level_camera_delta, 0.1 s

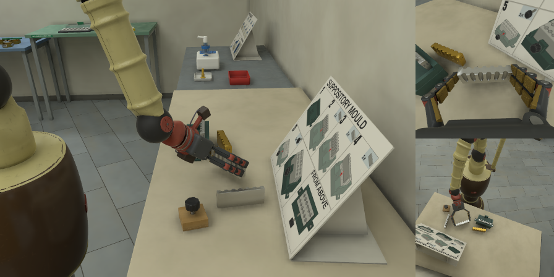R 41 489 848, 60 62 50, 64 0 -77, 120. Base. Camera 1426, -1 45 90, 100 2 0

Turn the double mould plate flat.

R500503501500500500488 B500500500
